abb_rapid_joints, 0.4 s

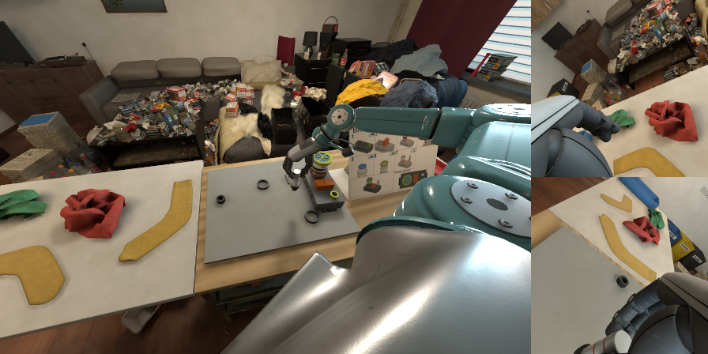R joints 92 98 -100 109 114 -51 -50, 361 -428 173, 0 -1 -100, 65 76 -1, 16, tips 15 31 124, 22 62 125, 4 62 125. L joints 125 50 -73 100 89 -103 50, 450 249 526, 0 0 -100, -100 0 0, 96, tips 15 12 123, 21 -106 124, 4 -106 125. Torso joints 384. Head -42 45. Camera 105 -54 593, 53 -47 -70, -67 -75 0
T_ROB_R: MoveAbsJ [91.9,97.9,-100.4,109.4,113.7,-50.8,-50.3], vmax, fine, tool0;
T_ROB_R: g_MoveTo 15.9;
T_ROB_R: Set_thumb [15.1,31.1,124.0];
T_ROB_R: Set_index [21.6,62.0,124.8];
T_ROB_R: Set_middle [4.0,61.9,125.4];
T_ROB_L: MoveAbsJ [125.4,49.8,-72.7,100.3,88.7,-103.3,49.8], vmax, fine, tool0;
T_ROB_L: g_MoveTo 96.0;
T_ROB_L: Set_thumb [15.2,12.0,123.1];
T_ROB_L: Set_index [21.2,-105.7,124.2];
T_ROB_L: Set_middle [4.1,-106.2,125.3];
Set_torso [383.7];
Set_head [-41.7,44.5];

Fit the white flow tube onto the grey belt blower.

T_ROB_R: MoveAbsJ [98.7,103.4,-103.0,95.4,125.2,-77.7,-87.4], vmax, fine, tool0;
T_ROB_R: g_MoveTo 1.4;
T_ROB_R: Set_thumb [16.3,49.0,118.1];
T_ROB_R: Set_index [20.5,52.3,121.6];
T_ROB_R: Set_middle [4.4,54.9,122.8];
T_ROB_L: MoveAbsJ [125.1,49.9,-72.8,100.5,88.6,-103.2,49.9], vmax, fine, tool0;
Set_torso [385.2];
Set_head [-41.6,44.5];
